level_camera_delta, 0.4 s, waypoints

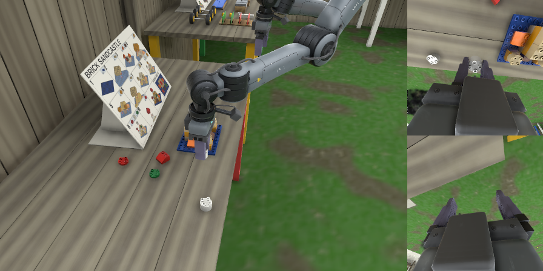R 248 521 1273, 0 100 0, 37 0 93, 94. L -4 578 662, 0 100 0, 26 0 97, 31. Base. Camera 660, 0 62 79, 100 0 0

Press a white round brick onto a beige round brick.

R500500500 L499500500500501500469 B457437500
